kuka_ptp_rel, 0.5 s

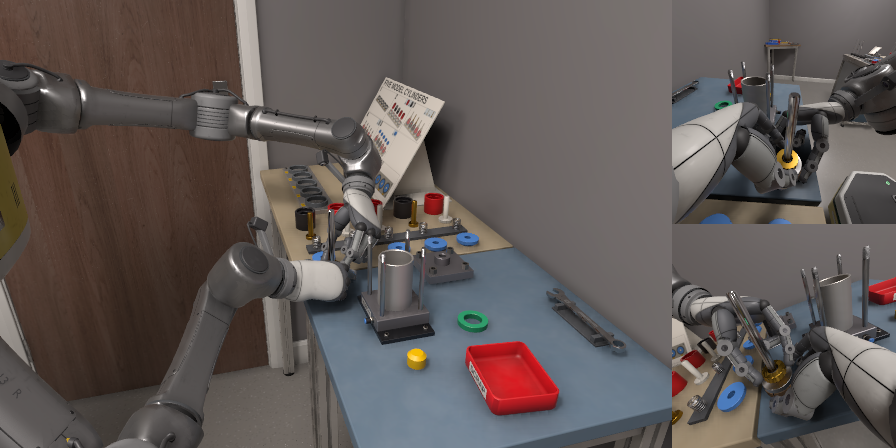R joints 31 25 -59 110 -10 -59 124, 619 51 16, 31 75 -59, 93 -38 0, 27, tips 13 19 134, 18 77 135, 7 48 68, -11 47 60. L joints 67 39 -63 74 125 -69 -23, 623 55 48, -58 -20 -79, -33 95 -1, 21, tips 14 -23 134, 16 -74 136, 7 -47 80, -11 -43 71. Torso joints 652. Base. Camera 444 -741 500, 21 89 -42, 97 -24 -2

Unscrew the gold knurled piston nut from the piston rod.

R: PTP_REL {A1 0.00, A2 0.02, A3 0.01, A4 0.06, A5 0.01, A6 -0.03, A7 0.00}
R: GRIP(11.8)
R: SET_index({index_x -1.2, index_y 0.8, index_z 0.2})
L: PTP_REL {A1 -0.74, A2 10.35, A3 -7.29, A4 17.99, A5 -6.36, A6 24.86, A7 21.67}
L: GRIP(4.3)
L: SET_thumb({thumb_x 0.3, thumb_y -8.0, thumb_z -1.0})
L: SET_index({index_x 0.6, index_y 7.9, index_z -1.7})
L: SET_middle({middle_x 0.0, middle_y 0.0, middle_z -0.9})
